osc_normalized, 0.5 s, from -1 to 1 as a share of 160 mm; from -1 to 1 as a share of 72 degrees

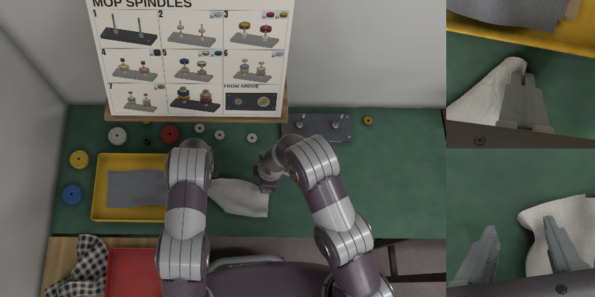R 407 -50 55, 0 0 -100, -99 16 0, 52. L 435 144 28, -1 0 -100, 100 -9 -1, 2. Base. Camera 105 100 1287, 32 -2 -95, -7 -100 -1

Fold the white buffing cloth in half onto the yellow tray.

[0.005, -0.004, 0.001, 0.000, 0.000, 0.000, -0.11, -0.001, -0.010, 0.000, 0.000, 0.000, 0.000, 0.91, 0.000, 0.000, 0.000]
